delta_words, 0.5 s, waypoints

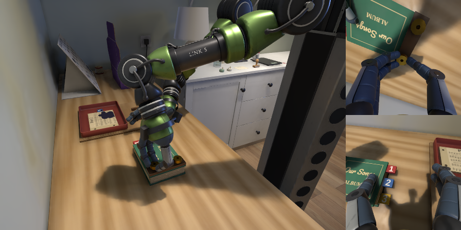R -101 371 585, -68 56 -47, -61 -9 78, 120, tips 0 -69 146, 12 68 147, -12 68 147. L -39 362 405, -6 100 7, 69 9 -72, 12, tips 0 14 144, 12 -15 145, -12 -15 146. Base. Camera 423, 1 47 88, 100 -2 0

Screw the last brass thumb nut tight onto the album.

R right 2 down 10 away 3 tipaway 3 tipleft 1 close 15t500504502i500500500m500500500 L left 4 down 1 near 1 tipnear 1 cw 71 close 12t500487495i500510496m500510496 B500500500
